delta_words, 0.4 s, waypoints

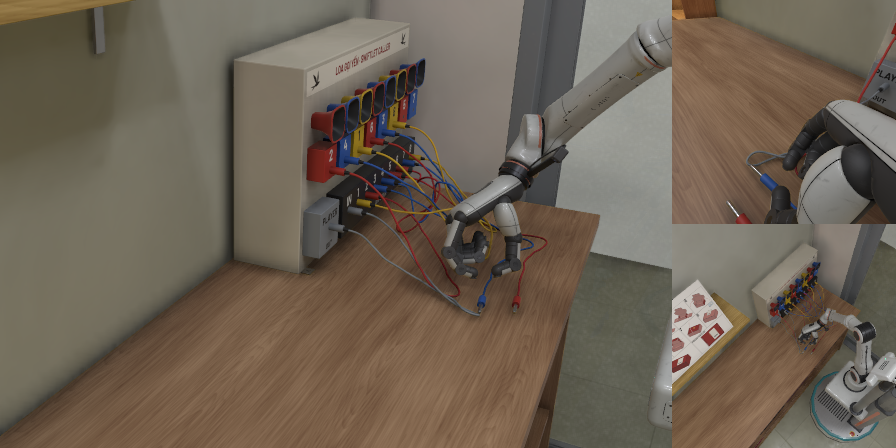R 290 645 1363, 9 87 -49, -99 1 -17, 11, tips 24 43 154, 25 90 156, 9 62 105, -14 57 94, -30 55 85. Base. Camera 684, 2 37 93, 100 -4 0

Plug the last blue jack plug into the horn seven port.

R left 6 down 22 near 18 cw 14 tipright 2 close 1t499500500i500500500m500500499r500500499l500500500 B500500500
